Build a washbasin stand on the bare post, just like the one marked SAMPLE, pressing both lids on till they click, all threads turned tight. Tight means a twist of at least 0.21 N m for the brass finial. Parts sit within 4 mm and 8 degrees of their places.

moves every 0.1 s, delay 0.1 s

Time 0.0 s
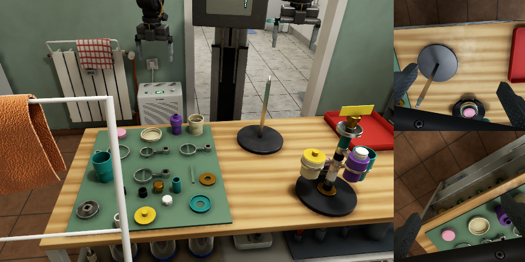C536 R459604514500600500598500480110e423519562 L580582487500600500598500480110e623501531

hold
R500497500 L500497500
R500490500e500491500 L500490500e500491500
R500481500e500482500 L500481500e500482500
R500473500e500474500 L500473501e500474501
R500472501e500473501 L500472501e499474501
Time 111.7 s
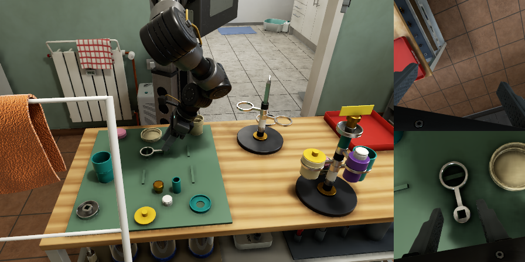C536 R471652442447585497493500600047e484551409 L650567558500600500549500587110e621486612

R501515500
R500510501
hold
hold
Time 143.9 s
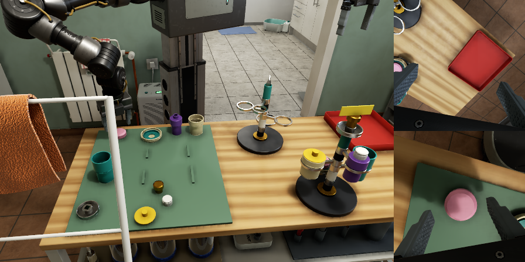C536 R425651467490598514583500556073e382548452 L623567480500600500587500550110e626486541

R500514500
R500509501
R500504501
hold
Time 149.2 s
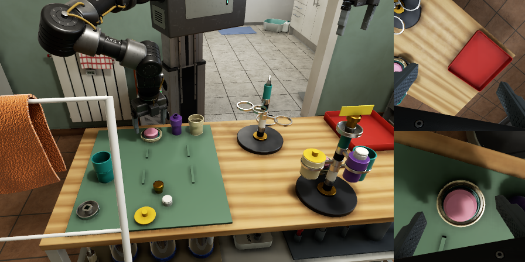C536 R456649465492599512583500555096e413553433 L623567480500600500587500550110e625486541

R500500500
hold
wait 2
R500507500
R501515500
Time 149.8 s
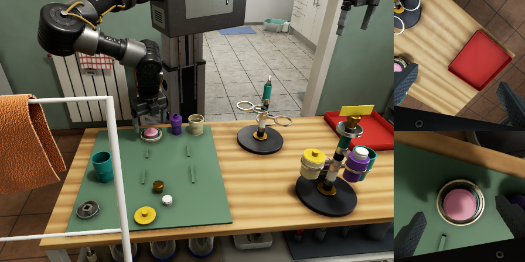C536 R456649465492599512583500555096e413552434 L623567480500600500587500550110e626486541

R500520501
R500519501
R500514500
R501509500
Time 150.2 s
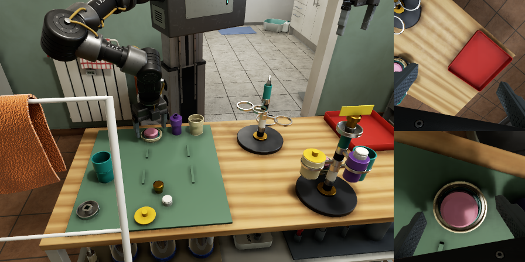C536 R456655465492599512583500555096e414557434 L623567480500600500587500550110e626486541

R500504500
hold
hold
R500500500500500500460
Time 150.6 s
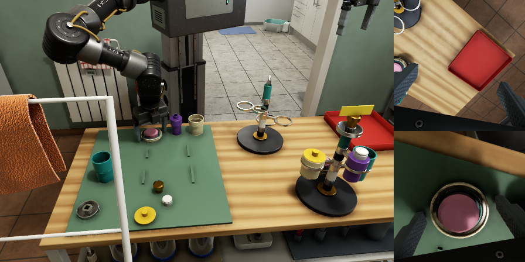C536 R456657465492599512583500556096e414558434 L623567480500600500587500550110e626486541

R500500500500500500460
R500500500500500500460
R500500500500500500460
R500500500500500500490
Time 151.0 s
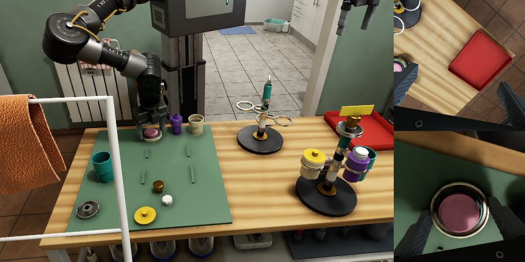C536 R456657465492599512583500556077e414558434 L623567480500600500587500550110e626486541

R500500500500500500490
R500500500500500500490
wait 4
R500492500
R500485500
R500478500
R500476501500499500500
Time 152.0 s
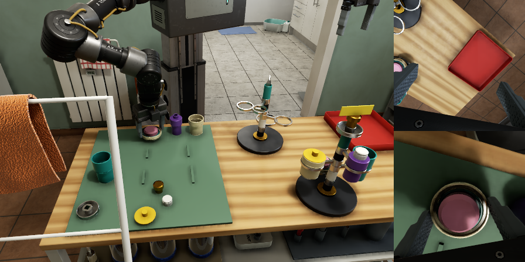C536 R456655465492599512583500555077e414557434 L623567480500600500587500550110e626486541

R501473501500498500500
R502471501500496500500e503480496
R505468501500493500500e511473493
R510465501500491500500e520465490
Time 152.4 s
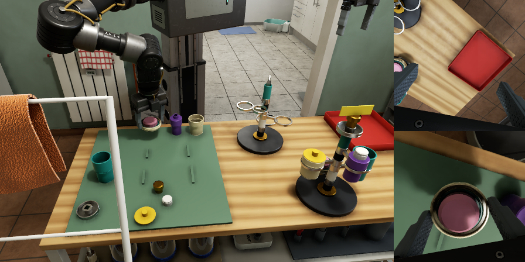C536 R457645465492599512582500558077e413551433 L622567480500600500587500550110e626486541

R518462502500489501500
R525462503500488501500e541462488
R532465505500488501500e548461488
R535470506501488500500e552458493
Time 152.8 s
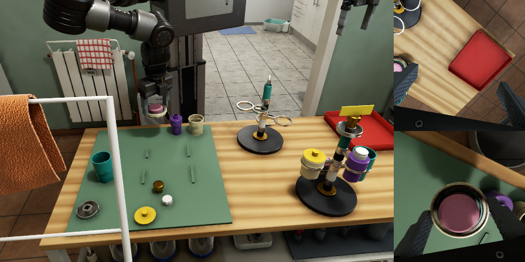C536 R464629466490599510572500570077e423538429 L622567480500600500587500550110e625486541

R538475507501488500500
R541477507500487500500
R543481508500488500500
R544484509500488500500
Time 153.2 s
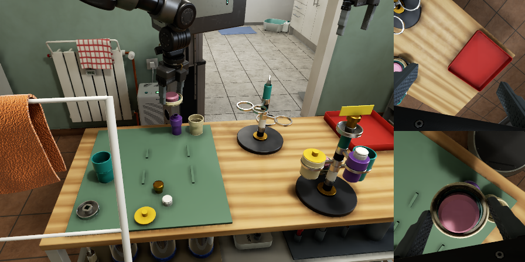C536 R479620468489599508559500580077e444524427 L623567480500600500587500550110e625486541

R544487510500488500500
R545489510500488500500
R546491510500488500500e548488511
R546493510501488499500e546490515
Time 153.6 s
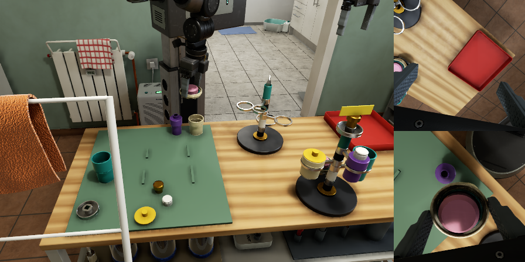C536 R496615472487599506546500589077e464519430 L623567480500600500587500550110e625486541

R545494511500488499500
R545496511500488499500
R545498511500488500500
R546500511500488500500
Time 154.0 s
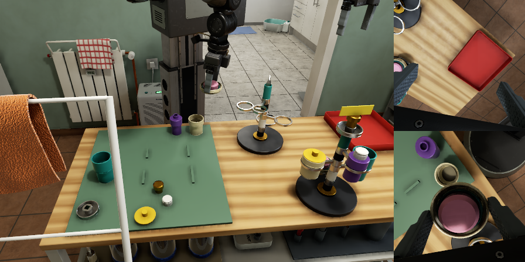C536 R511613475487599505533500594077e481515435 L623567480500600500587500550110e625486541

R547501512500488500500
R546502512500488499500
R546504511500488499500
R545507511500488499500e537504526
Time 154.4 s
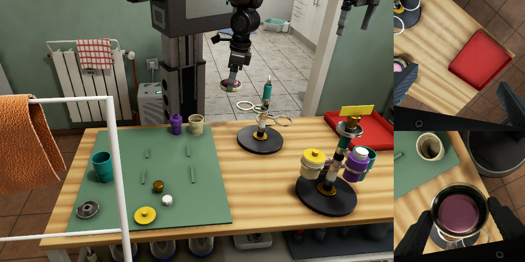C536 R531614480486599503515500599077e497516443 L623567480500600500587500550110e625486541

R545509510500488500500e537503529
R545511510500488500500
R544513509499488499500
R543517508499488499500
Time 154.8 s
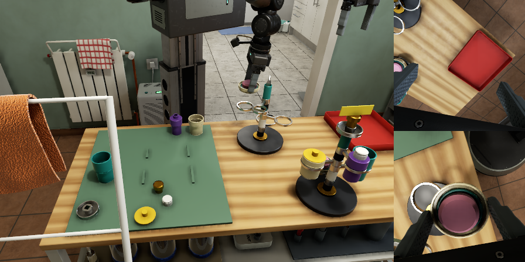C536 R548617484485599501500499600077e511518454 L623567480500600500587500550110e625486541

R540521504500488499500e529521528
R536524500500488499500
R528528495500489499500
R519529490499490499500e513527514
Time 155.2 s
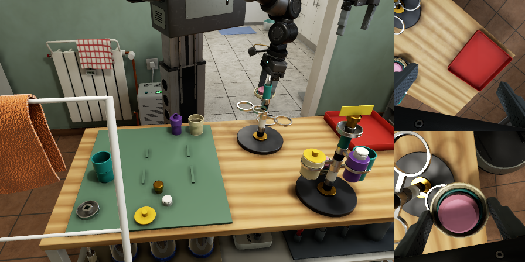C536 R564625485486599498483499599077e523525465 L623567480500600500587500550110e625486541

R509528486499491500500e506527503
R502526484500492500500
R497521484500494500500
R495516486500495499500e494514491
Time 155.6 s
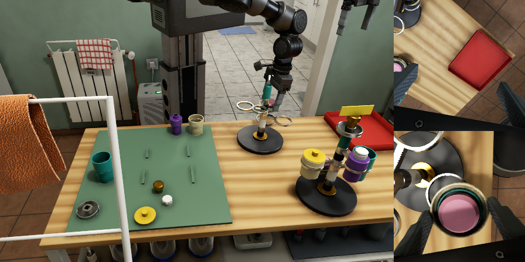C536 R567636480486599496472499596077e526535468 L623567480500600500587500550110e626486541

R495510489500496499500
R496507492500497500500
R497503495
hold
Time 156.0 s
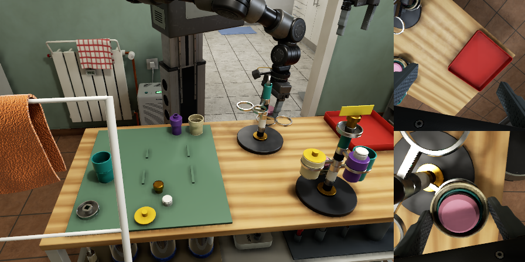C536 R565640476486599496467500595077e524539465 L623567480500600500587500550110e626486541

hold
hold
R500505500
R501510499499500499500e499511500
R501515499e500518500
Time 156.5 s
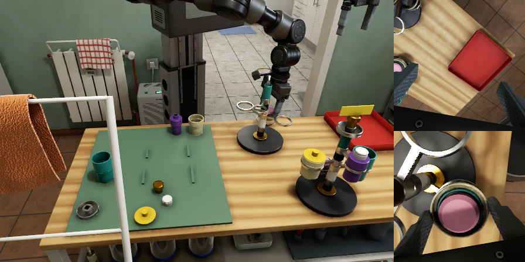C536 R565641476486599496467500594077e524540465 L623567480500600500587500550110e626486541

R500514499e499519499
R499510500e500512500
hold
hold
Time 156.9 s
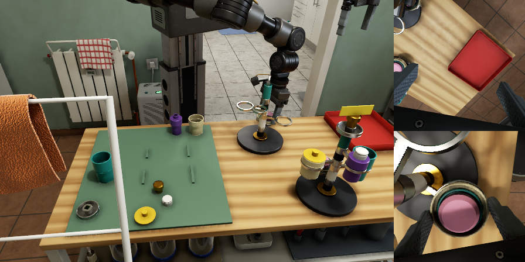C536 R565646476487599495467500594077e524546465 L623567480500600500587500550110e626486541

R500500500
hold
hold
R500500500500500500512
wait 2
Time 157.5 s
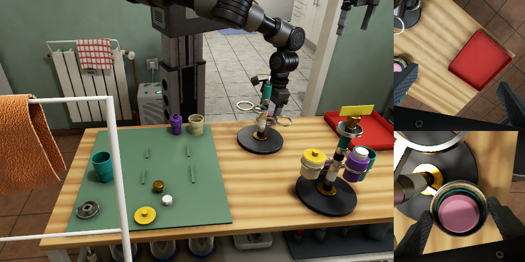C536 R565646476487599495467501594077e524546465 L623567480500600500587500550110e626486541

hold
R500495502
R502486505
R503477511
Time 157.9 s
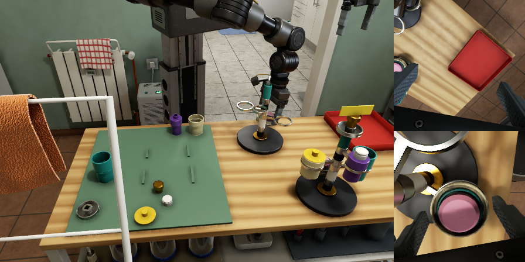C536 R565646476487599495467501594089e524546465 L623567480500600500587500550110e626486541

R503471520501500500500
R495469523501500499500
R484467521e492473490
R469469512e483466480
